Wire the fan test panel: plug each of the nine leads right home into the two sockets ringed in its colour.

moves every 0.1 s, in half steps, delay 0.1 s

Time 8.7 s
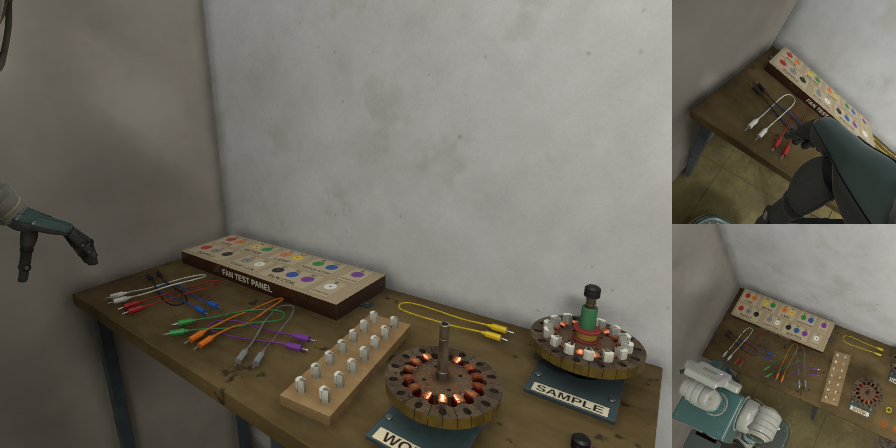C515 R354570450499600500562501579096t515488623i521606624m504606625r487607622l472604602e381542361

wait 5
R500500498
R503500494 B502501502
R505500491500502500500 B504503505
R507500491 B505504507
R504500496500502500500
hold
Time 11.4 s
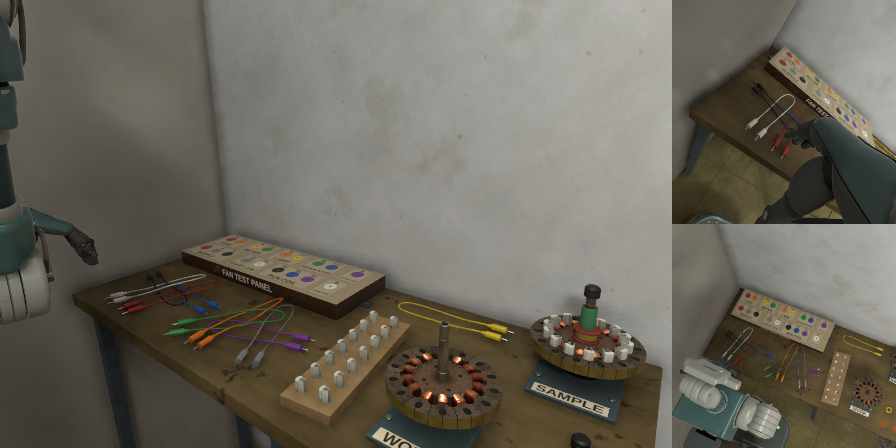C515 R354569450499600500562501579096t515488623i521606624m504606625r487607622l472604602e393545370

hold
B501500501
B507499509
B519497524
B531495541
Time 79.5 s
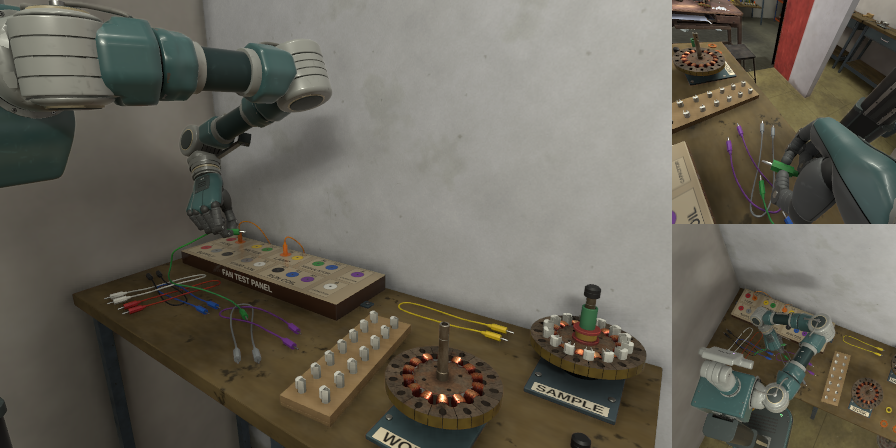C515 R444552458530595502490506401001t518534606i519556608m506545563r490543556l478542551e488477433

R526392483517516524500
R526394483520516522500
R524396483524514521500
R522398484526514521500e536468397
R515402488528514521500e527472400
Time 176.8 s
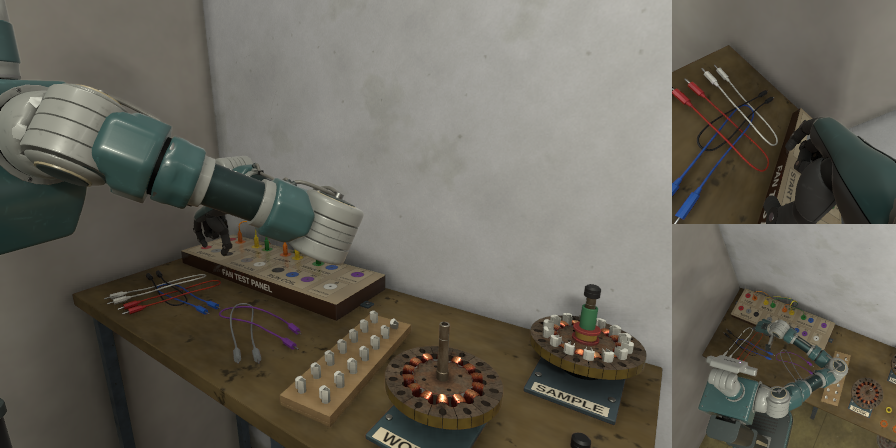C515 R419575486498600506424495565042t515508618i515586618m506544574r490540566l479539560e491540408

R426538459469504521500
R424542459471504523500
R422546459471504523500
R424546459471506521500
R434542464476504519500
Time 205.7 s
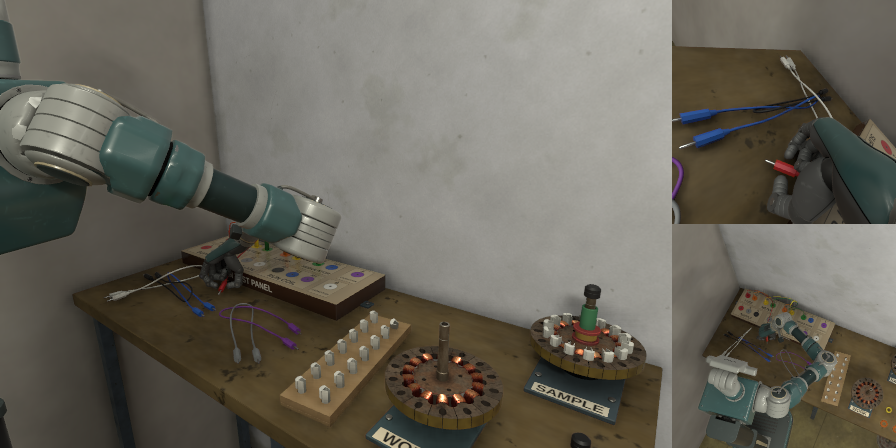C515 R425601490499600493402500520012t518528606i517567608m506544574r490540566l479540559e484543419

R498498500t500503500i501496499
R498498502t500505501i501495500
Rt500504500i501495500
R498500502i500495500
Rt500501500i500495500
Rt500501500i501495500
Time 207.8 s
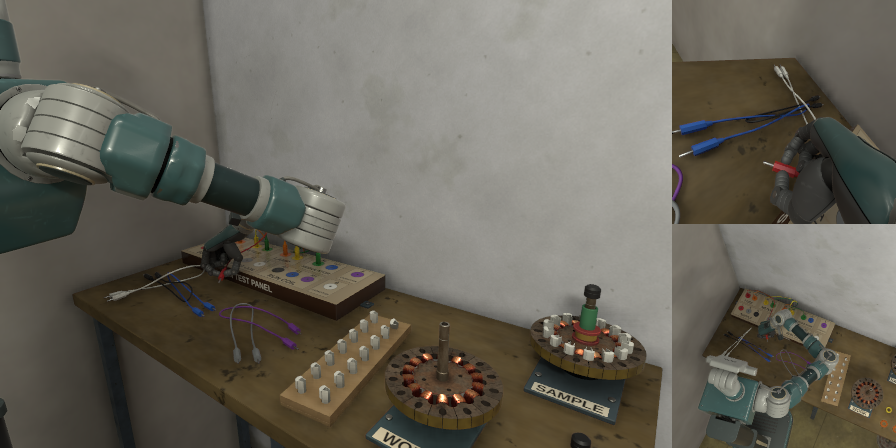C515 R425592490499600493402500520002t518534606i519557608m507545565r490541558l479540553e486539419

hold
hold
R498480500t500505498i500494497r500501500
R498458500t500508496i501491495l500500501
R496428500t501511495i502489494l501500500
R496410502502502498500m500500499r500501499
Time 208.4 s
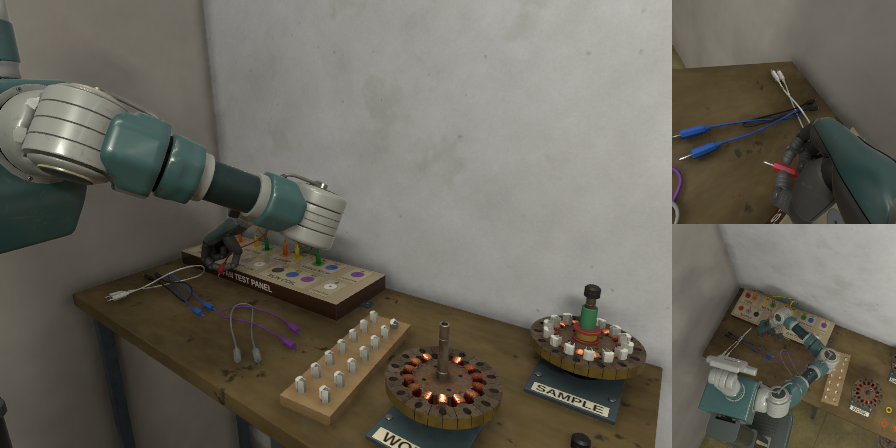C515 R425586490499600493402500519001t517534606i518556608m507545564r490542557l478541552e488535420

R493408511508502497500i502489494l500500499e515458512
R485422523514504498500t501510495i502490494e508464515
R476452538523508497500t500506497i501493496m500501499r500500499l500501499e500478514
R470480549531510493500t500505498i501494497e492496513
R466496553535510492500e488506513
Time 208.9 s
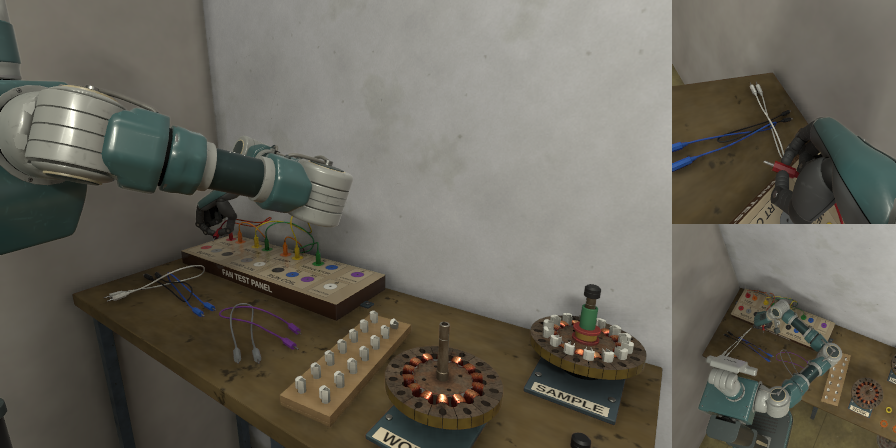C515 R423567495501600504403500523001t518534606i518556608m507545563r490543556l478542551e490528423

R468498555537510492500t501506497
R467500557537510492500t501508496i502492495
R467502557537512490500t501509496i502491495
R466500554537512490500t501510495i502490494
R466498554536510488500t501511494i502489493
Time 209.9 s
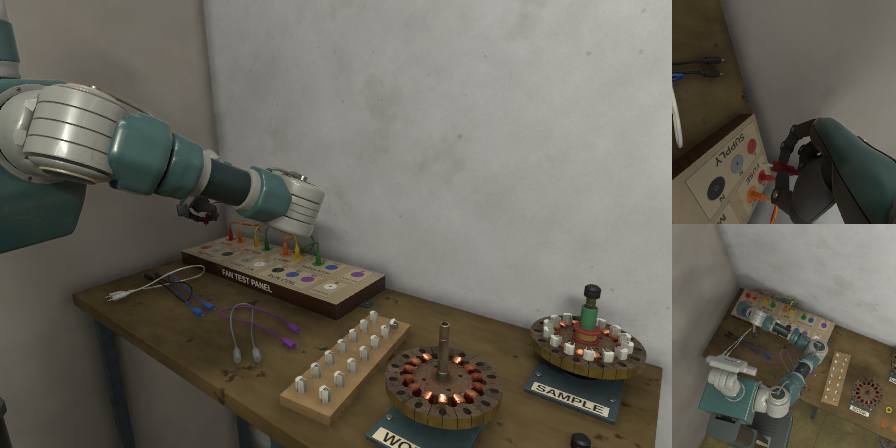C515 R407566530527573562410497543002t517534607i523556609m507546563r490543556l478542551e474539435

R466502554536512484500
R468508553534512484500
R472520549532512485500
R480540532523508489500t502512494i498489493
R488556515515506492500
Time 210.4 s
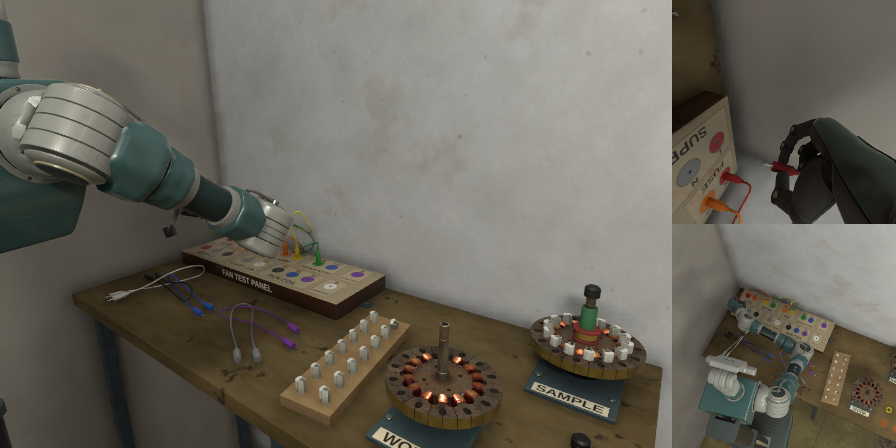C515 R401567543542550576414496550002t517534607i523556609m507546563r490543556l478542551e460549438

R495556506509504495500t503510495i498490494
R498544500506502497500t502506497i498493496
R498524498t502505497i499494496
R498508498i501495497
hold
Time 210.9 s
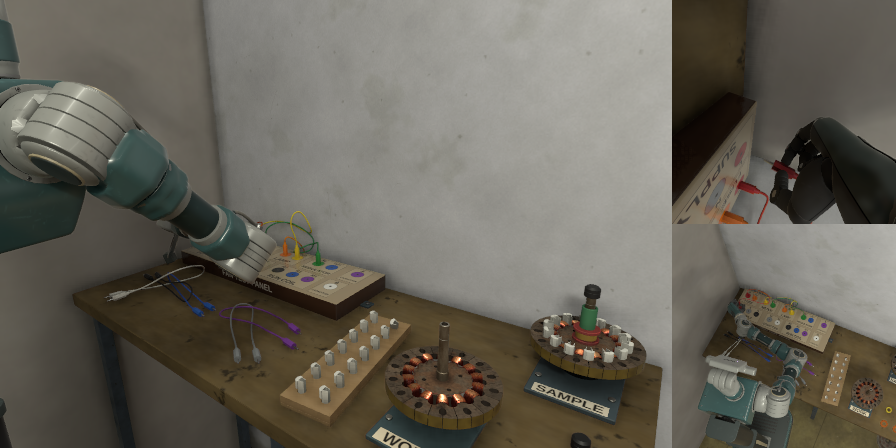C515 R400578546546541578415495553002t519534606i519556608m507546563r490543556l478542551e453558435

hold
hold
hold
R500500500i500494497
Rt500506497i501494496
hold
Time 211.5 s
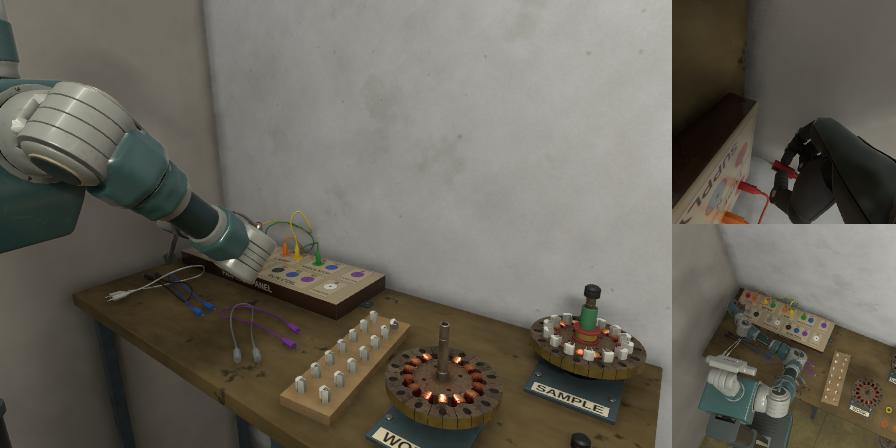C515 R400579546546541578415495553002t519534606i518556608m507546563r490543556l478542551e453558435

R498498498
hold
R498500498
R498508500496500496500
R498518500495500493500e501488512
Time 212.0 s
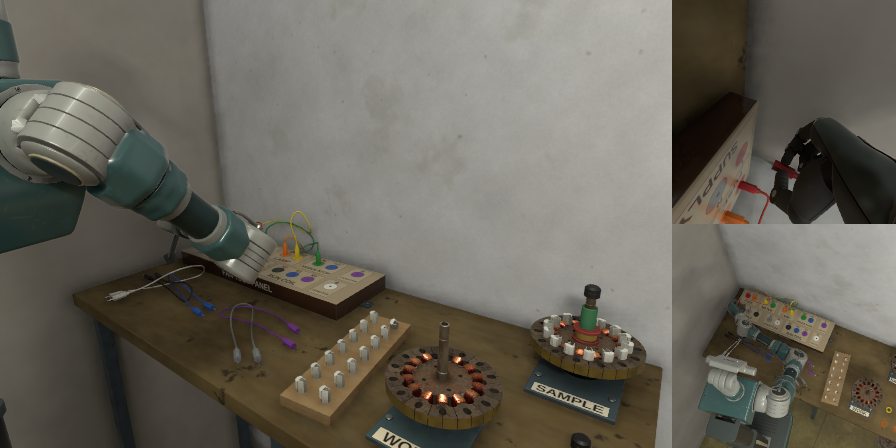C515 R400579546546542578415496553002t519534606i519556608m507546563r490543556l478542551e453557435

R498522502493500491500e498490514
R500524502493500491500e495494509
R498520500
R498516498498500498500
R498514496
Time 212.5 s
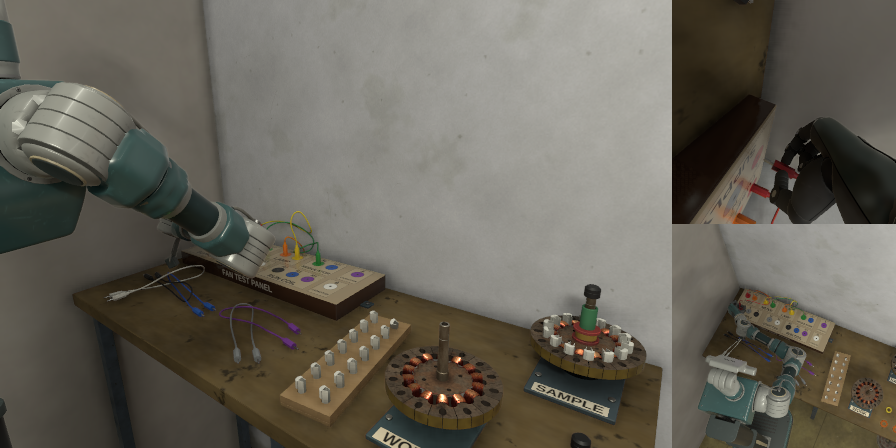C515 R400585546549543576415503553002t519534606i519556608m507546563r490543556l478542551e452556437

R498510498
R496506496498500502500
R494504495494500503500
R496504496491500505500
R498504498489500505500
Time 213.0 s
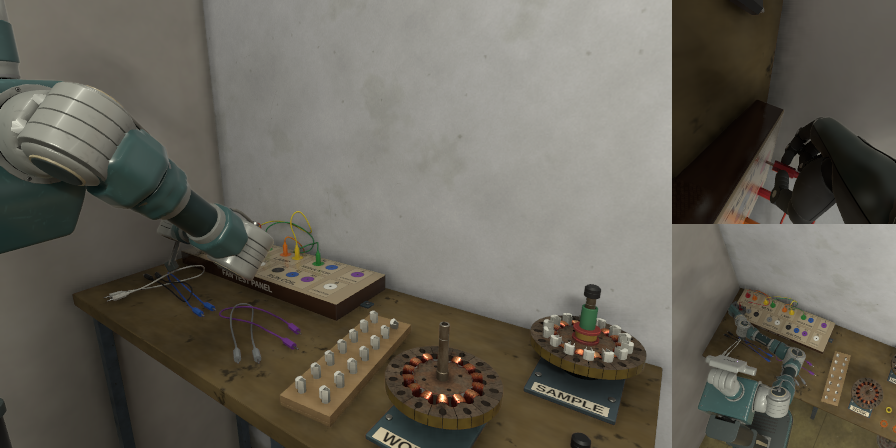C515 R400587545548546575415504553002t518534606i519557608m507546563r490543556l478542551e452556437

Ri501492496
Rt501508497i502491495
Rt501509496i502490494
Rt501510496i502489494
Rt501511495i501488493
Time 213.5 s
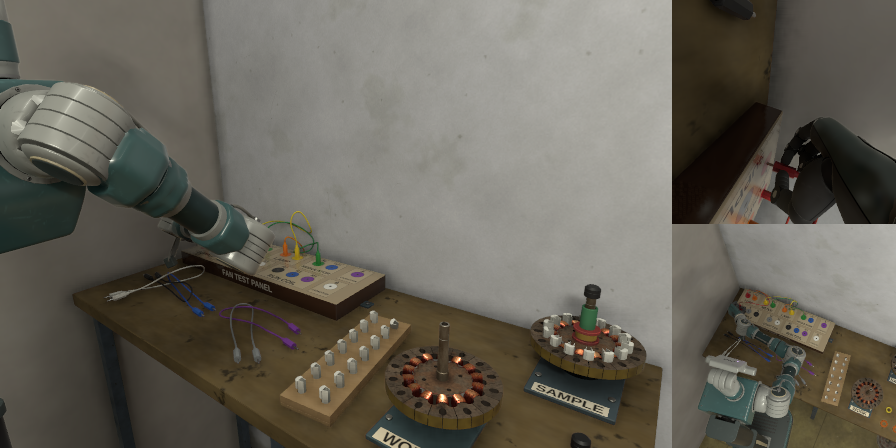C515 R400587545547549573415504552002t518534606i519557608m507546563r490543556l478542551e453555438

hold
hold
R506504497500502500500t503511494i495488492
R504504496t501509496i496495498
R500504498i498495498
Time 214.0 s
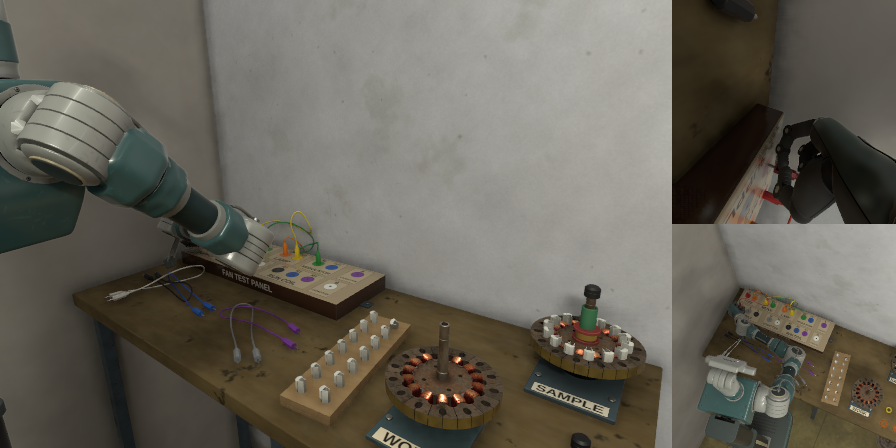C515 R400588545548550573415504553000t517540604i521550605m507546563r490543556l478542551e453556437

R498506498t502508496i501493496
R498506498t502509495i502491495
hold
hold
Rt502507497i501493497m500500498r500501498l500500499
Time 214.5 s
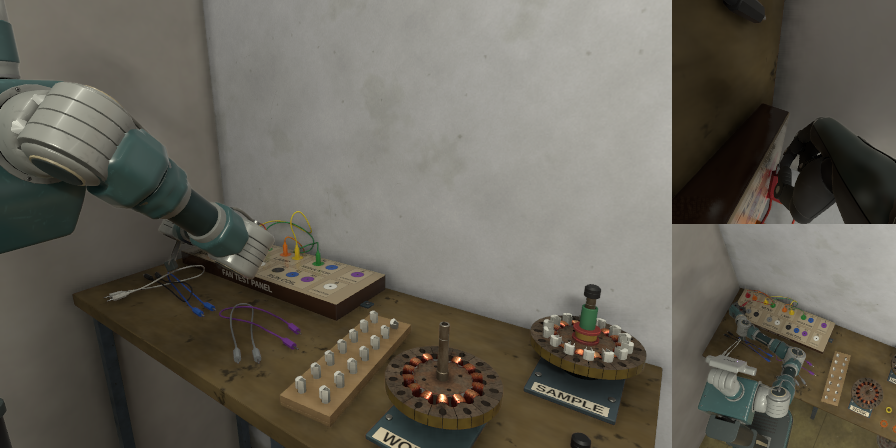C515 R400589545548550573415504553000t517540605i520550606m507545563r490543556l478542551e452556437

Rt501502499i500498499m500501497l500501498
R496494498t501500500i500501500m500500499l500500499
R495484493t501495501i499506501m500499504r500498502l501498502
R493474489t500490501i498513501m500497508r500498506l501498505
R491466487496500502500t500488501i498515501m500499509r500497510l501497509
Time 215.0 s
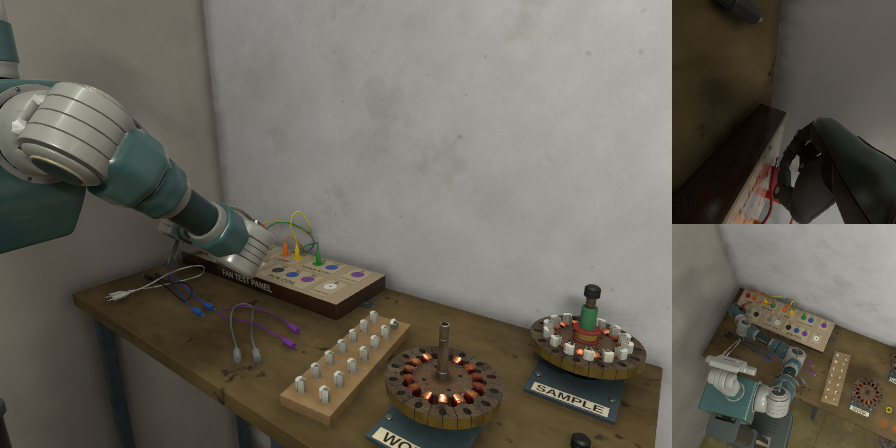C515 R400587544547550573415504553000t517537606i520553607m507545563r490542556l478541551e453556437

R493460489489500505500t500492500
R495454493483502510500i499505500m499500506
R496452496478502514500r500500502l500500502
R496454498478500514500r500500502
R496462498481500512500m500500501
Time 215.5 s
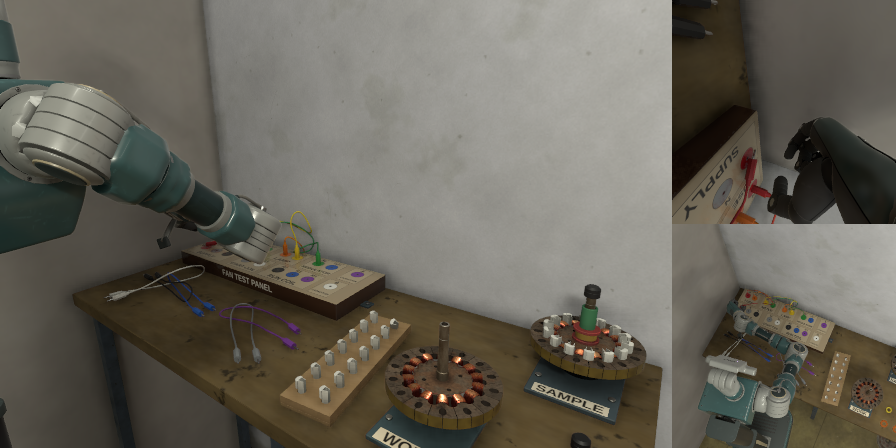C515 R398576542543562565415504553013t517527606i517567608m506543573r490540565l479539559e457547442

R496472496485502508500i500499500
R496482496491502505500
R498490498
hold
hold
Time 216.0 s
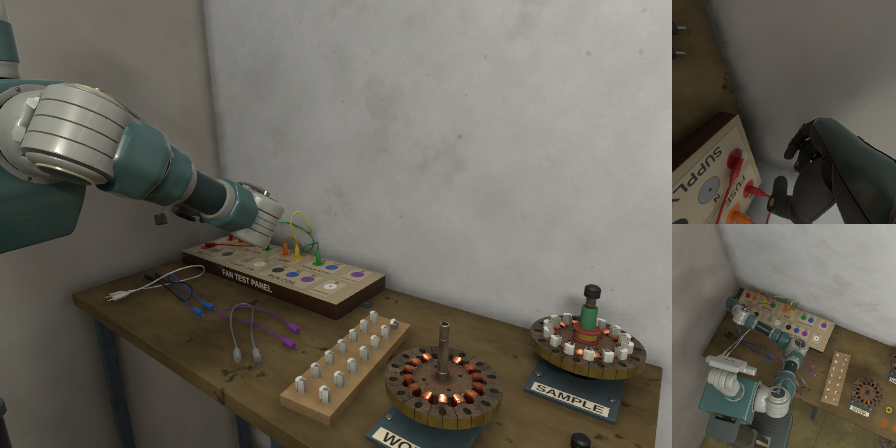C515 R398571541540570559415504553012t517527606i517566608m506543574r490540566l479539559e457544444

hold
hold
R498502500
hold
hold
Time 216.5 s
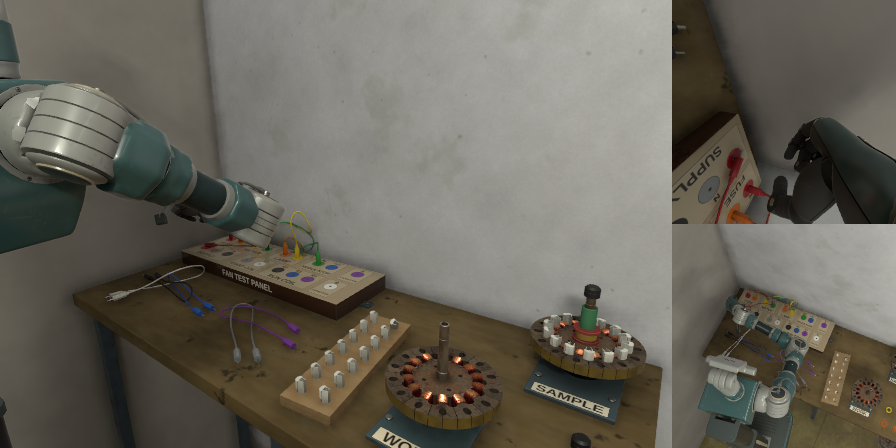C515 R398571541540570559415504553012t517527606i517566608m506543574r490540566l479539559e457544444

hold
R500498498498504504500
R502498498495508509500
R504498500490514515500
R506500501490520521500
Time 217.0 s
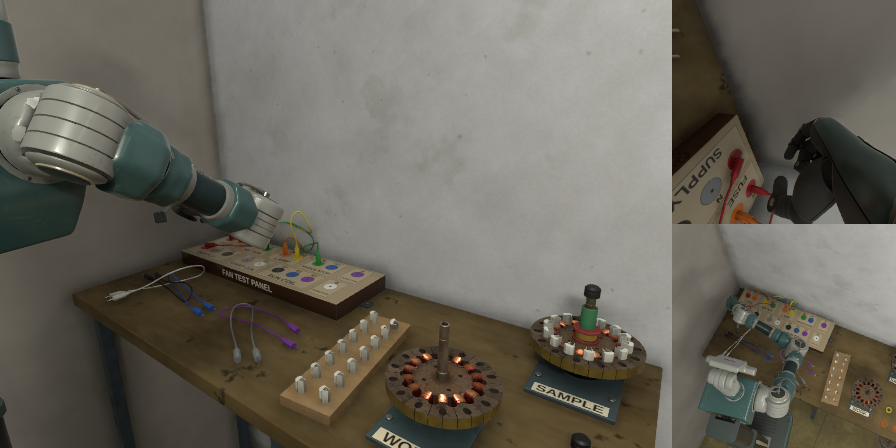C515 R399571541538575554418500558012t517527606i517566608m506543574r490540566l479539559e457545444

R508498501489522525500
R508498501489524527500
R508498501489524529500
R508500501489524529500
R508500501489524529500
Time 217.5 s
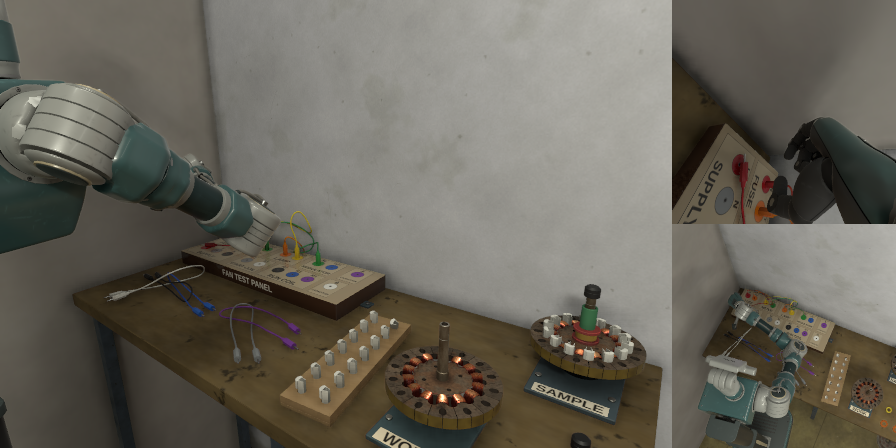C515 R401572541527588538434488574012t517527606i517566608m506543574r490540566l479539559e454548443

R508500501489524529500e496506498
R510500501489524527500
R512498501491524527500
R510500501491524527500
R510500501489524527500
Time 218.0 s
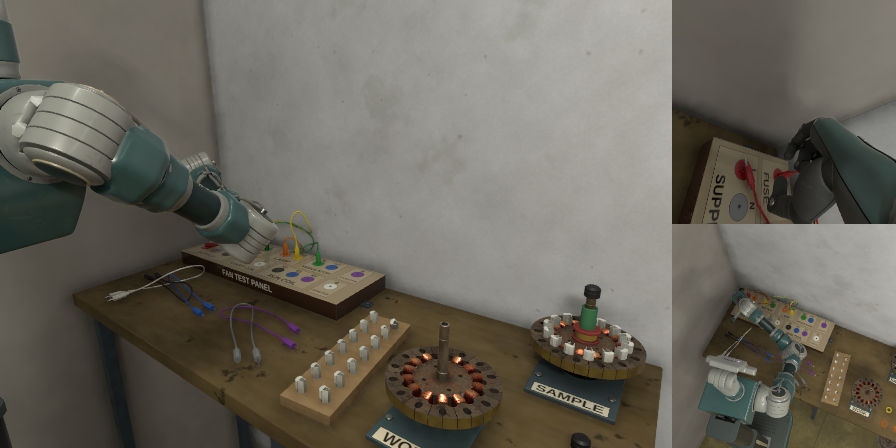C515 R403572541509596525457482588012t517527606i517566608m506543574r490540566l479539559e453551441

R510500501489524529500
R510500501489524529500
R510500499489522527500
R508500499489522527500
R508500501489524527500
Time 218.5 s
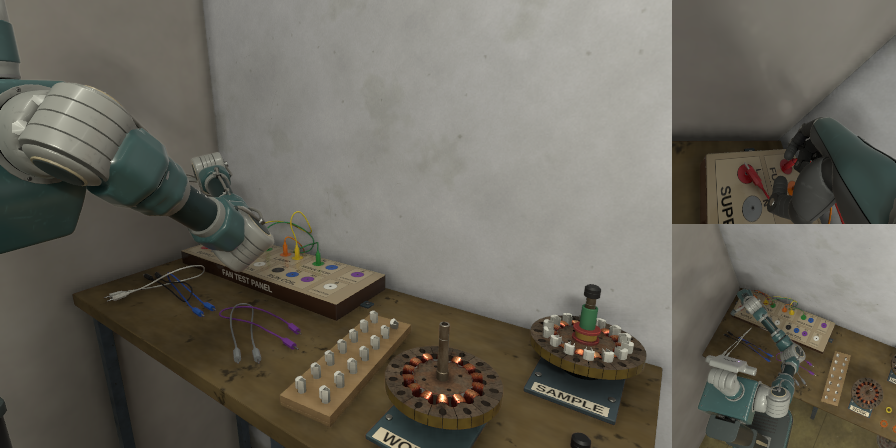C515 R406572541487598514482483597012t517527606i517566608m506543574r490540566l479539559e451554440

R510500501489524527500
R510500501489524529500
R510500501489524529500
R508504499489524527500
R508510499491524527500
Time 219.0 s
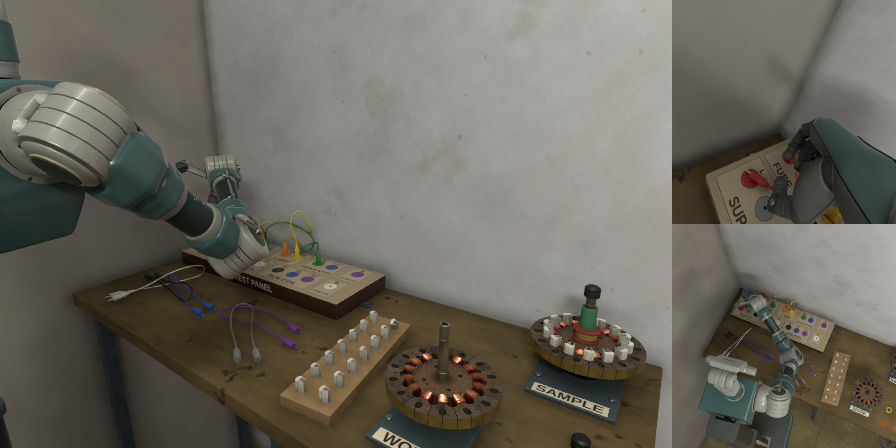C515 R408573542464593510507492599012t517527606i517566608m506543574r490540566l479539559e448557438

R506530501491520523500
R504552500494516519500
R500554498497510512500
R498546498497506506500
R498524500
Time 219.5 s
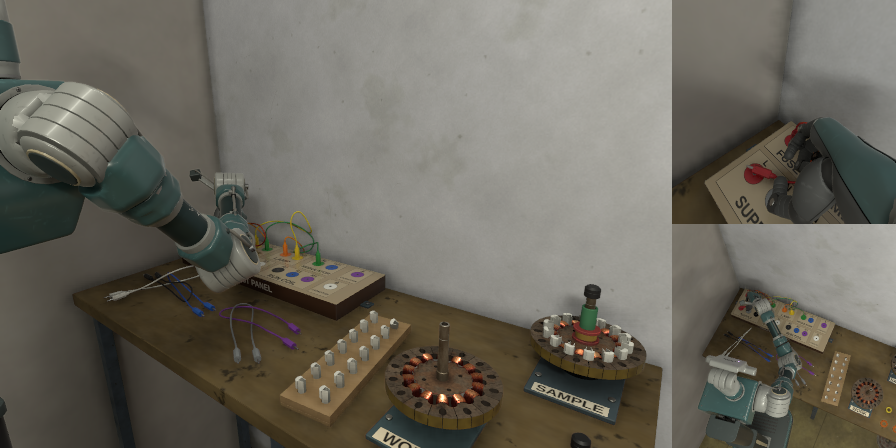C515 R409584542451587510521500598012t517527606i517566608m506543574r490540566l479539559e445562434

R498508500
hold
hold
R482508502
R467518506500500502500e495494509
R463526508e501490512
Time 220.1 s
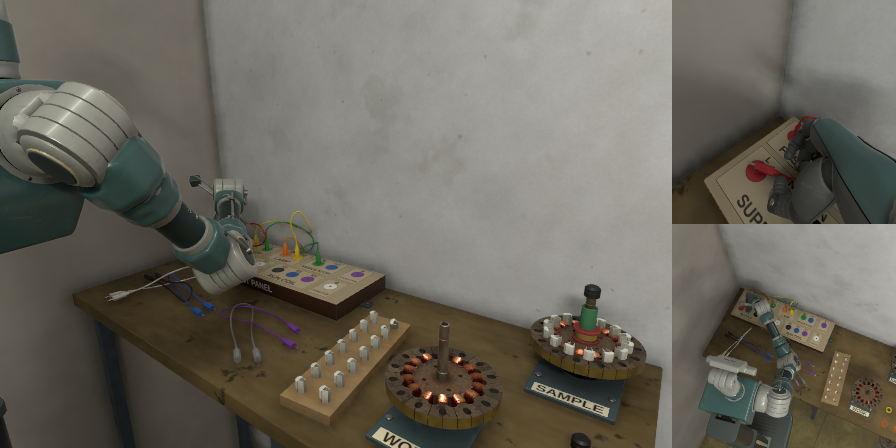C515 R405587543451586510521500598012t517527606i517566608m506543574r490540566l479539559e444562434

R471528507502500500500e497494508
R481526504
R492520499
R496514498
R498510498e508494503
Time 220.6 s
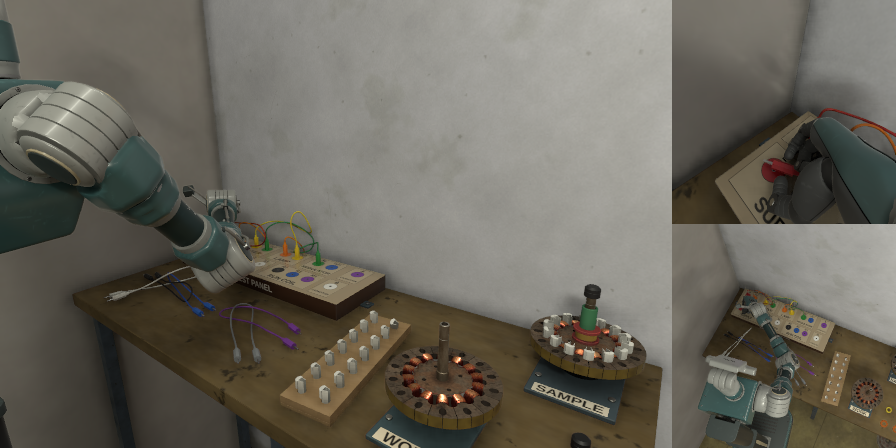C515 R402593544450586511521500598012t518527606i517566608m506543574r490540566l479539559e443562435

hold
Rm500500501
Rt500501501
hold
Rt500503501i500497500
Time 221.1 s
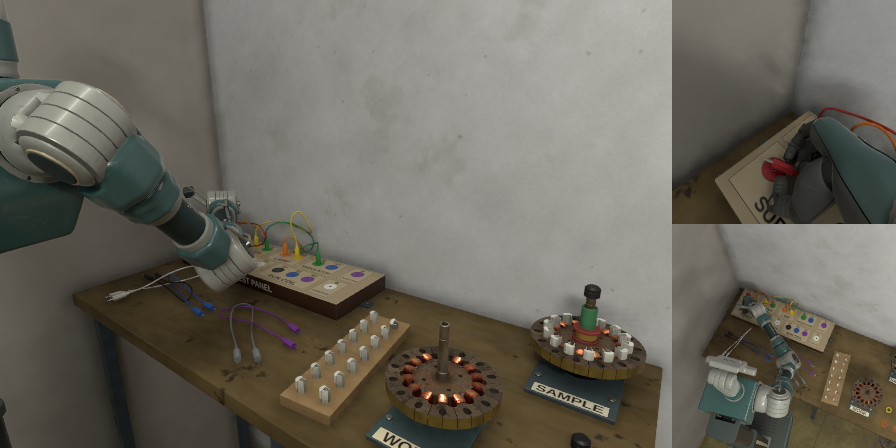C515 R402593544450586511521500598012t518528606i518566608m506543574r490540566l479539559e444561435

R498504500t499505500i500495500
R498502500
Ri500495500
Ri501495500
Rt500502500i501495500
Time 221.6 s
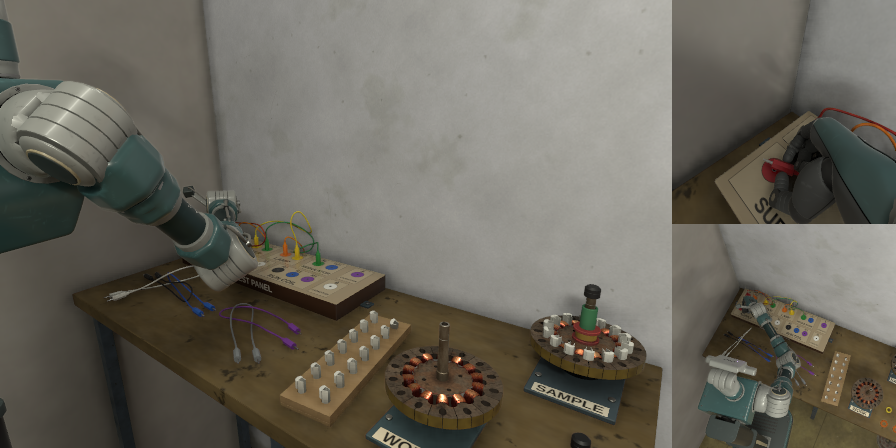C515 R402593544450586511521500598004t518533606i518560608m506543574r490540566l479539559e444561435

Rt500502500i501495500
Rt500499500i500498499
Rt500503499i500496498m500500498r500500498l500500499
Rt500504498i500495497m500500497r500500497l501500497
Ri501495498m500500497
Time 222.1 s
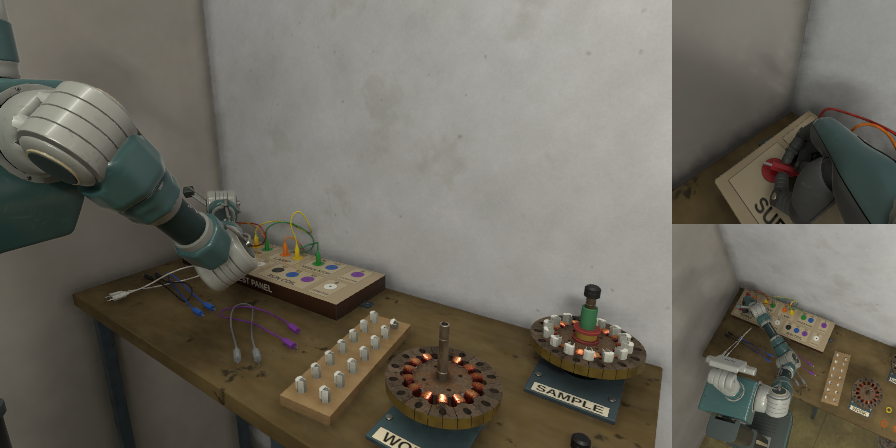C515 R401593544450586511521500598002t518533606i518557608m506543573r490540565l479539558e444561435

Rm500500497r500500497
R498500498m500500497r500500497l500500498
R498494498m500500497l500500498
R498488498i500496498m500500497r500500497l500500498
R498480500t500502499i500497498m500500497r500501498l500501498
R498478500m500501499l500501499
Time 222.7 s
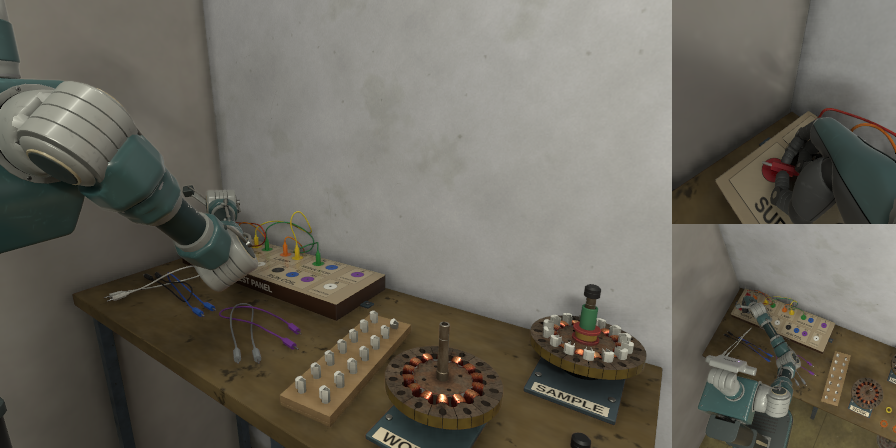C515 R402592544451586511521500598001t518534606i519557608m506543568r491540561l479539555e444561435

R498476500r499502500l500501500
R498474498m500500501
R498474498
R498476500
R498486500
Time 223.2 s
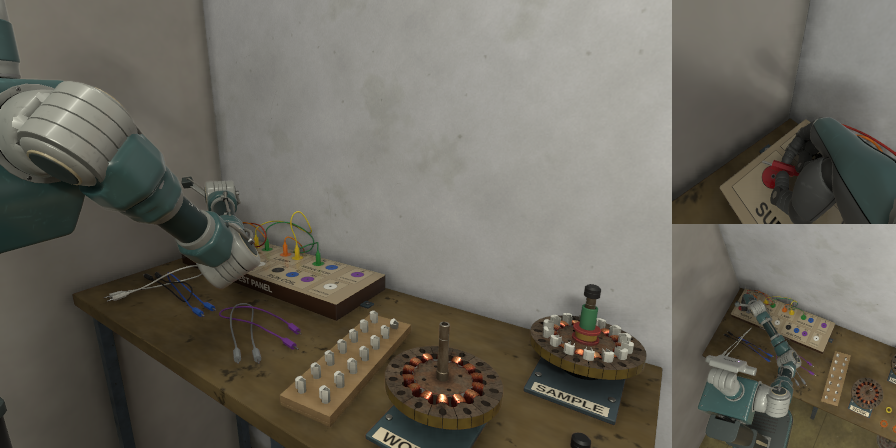C515 R402585544451586511521500598002t518534606i518557608m506544567r490542560l479540554e446560436

R498494498
hold
hold
R498480500i501496498l500500501
R498458500t500504498i501494498m500501499r500500499l500500499
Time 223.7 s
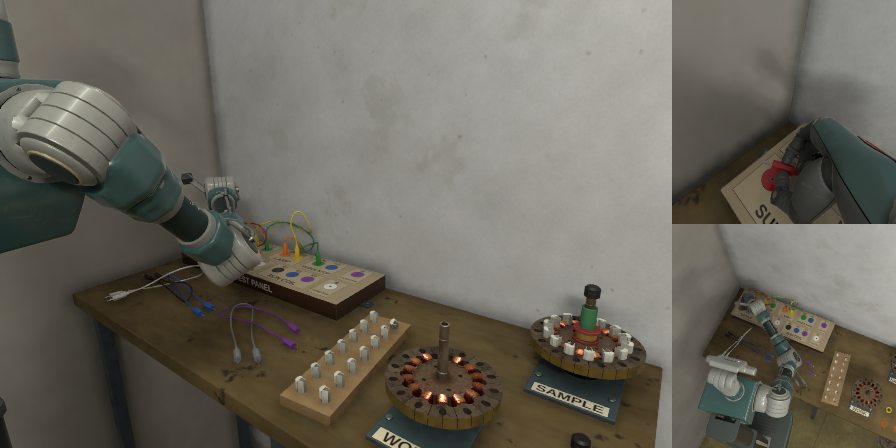C515 R402584544451586511521500598002t518534606i518557608m506544567r490542560l478540554e446559437

R498432500500498496500m500501498r500501498l500501498
R496420500501494492500t500505497i501494497m500500497r500501497
R496436500504490482500t501505498m500500497l500501498
R496464498507486473500
R496486498510484469500
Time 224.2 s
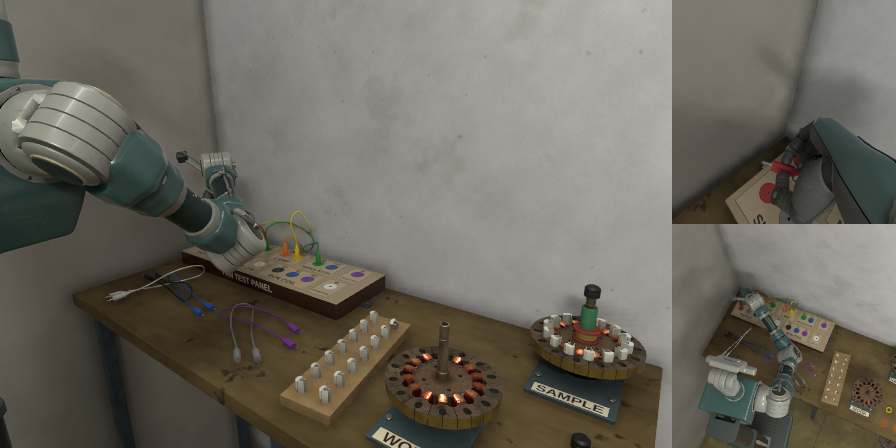C515 R402568544458590510515496599001t517534606i518556608m506544564r490543557l478542552e448552442

R494494499510484467500
R494498499510484467500
R494498497512484467500
R496500498512484467500
R494500497512484467500
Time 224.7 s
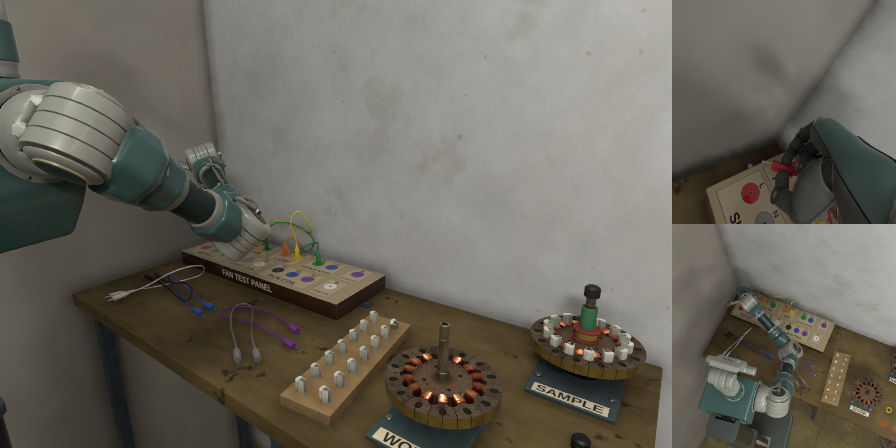C515 R402567544485598515498484599002t518534606i518556608m506544563r490543557l478542552e450549444

R494498499512484467500
R494498499512484467500e509484509
R494498499512484467500
R494498497512484467500
R492498497512484467500
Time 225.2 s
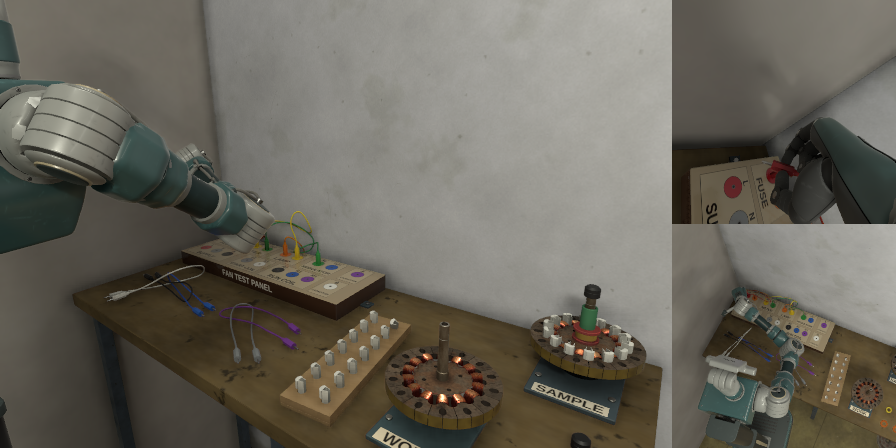C515 R402567545513596525477478595002t518534606i518556608m506544563r490543557l478542552e452545446

R494498497512484467500
R494498497512484467500
R494500497510484467500
R494500497510484467500
R494498499512484467500
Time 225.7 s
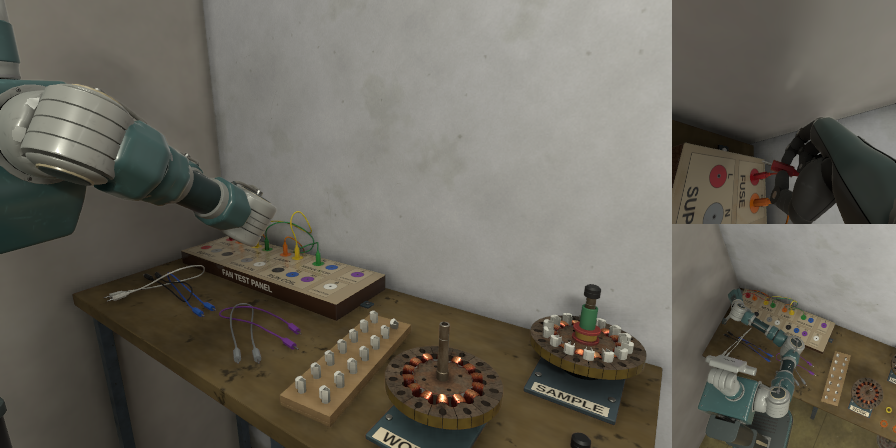C515 R402566545536585538457479588002t518534606i518556608m506544563r490543557l478542552e453543447

R494500497512484467500
R494500497512484467500
R494500497512484467500
R492500497512484467500
R492508497512484469500e506488505
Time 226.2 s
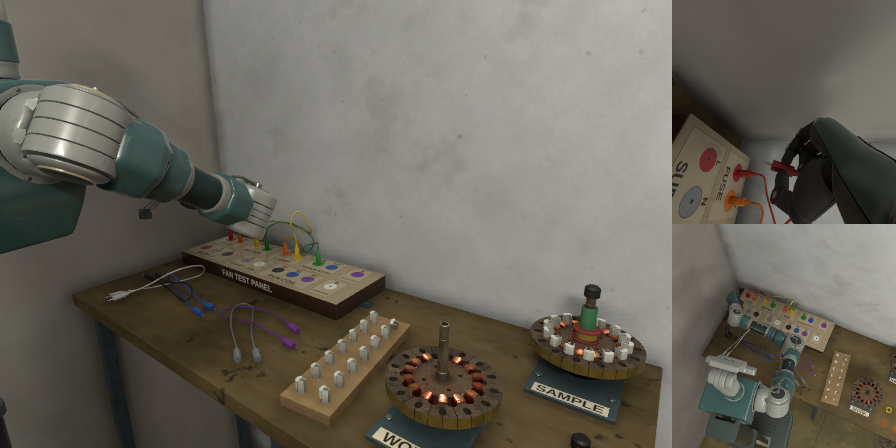C515 R401566545553566553439487578002t518534606i518556608m506544563r490543557l478542552e454541448

R494520497511484471500
R496538498509488477500
R498552498506492483500
R496552498503494490500
R498542500503496494500
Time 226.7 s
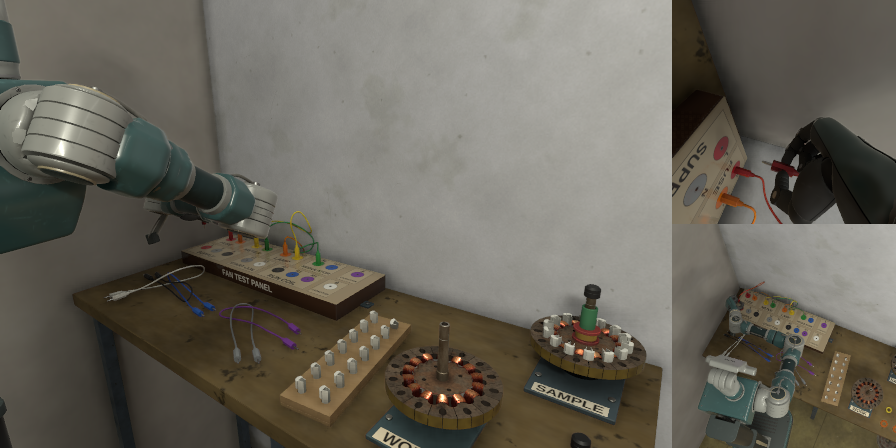C515 R401574545560549564429496570002t518534606i518556608m506544563r490543557l478542552e454543447

R498524498
R498508498
hold
hold
hold
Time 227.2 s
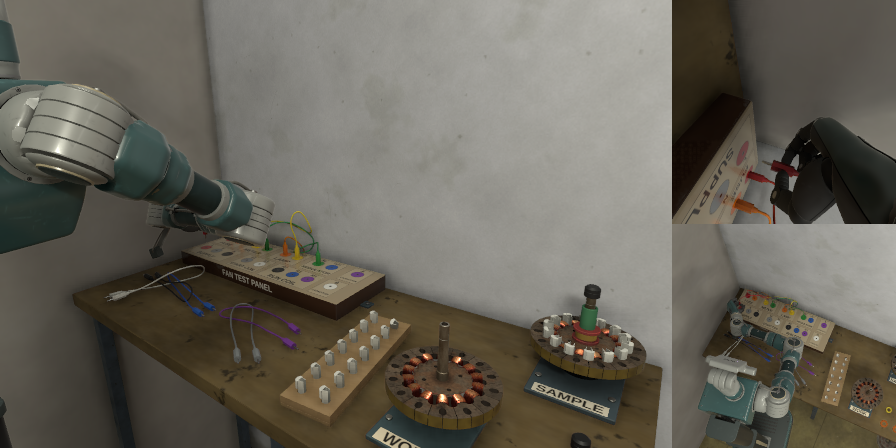C515 R401579545559548565428496569002t518534606i518556608m506544563r490543557l478542552e453545446

hold
hold
R498496498
hold
R498498500
hold
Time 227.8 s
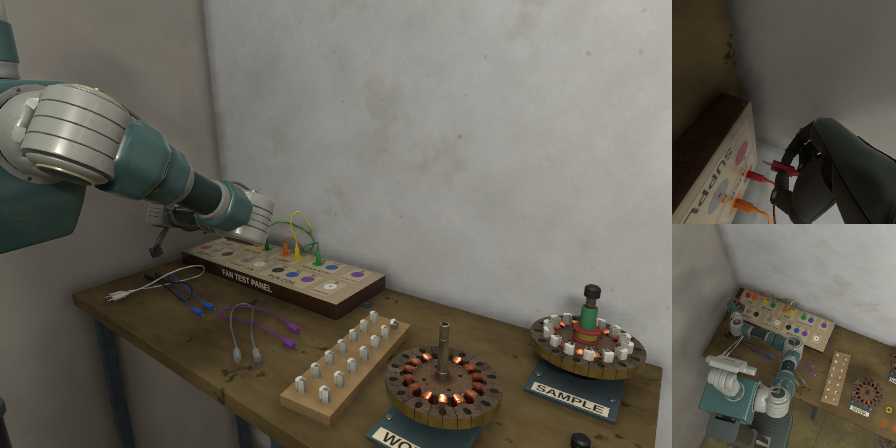C515 R401578545559548565428496569002t518534606i518556608m506544563r490543557l478542552e453545446

R498502500
R496512500498500502500
R496524500496500504500
R496526500496500504500
R496524500
R498520498498500500500
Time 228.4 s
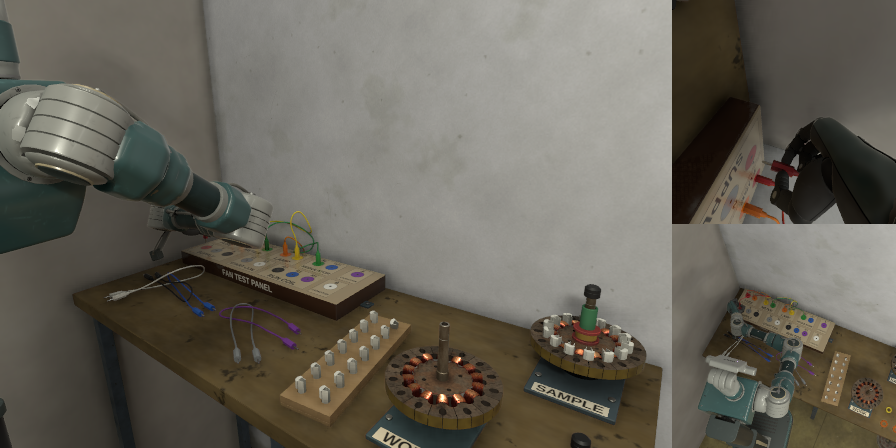C515 R401582546559550564428496569002t518534606i518556608m506544563r490543557l478542552e452546445

R500516498
R498512498
R496512498500500502500
R496508498t500505497m500501499r500501499
Rt500506497
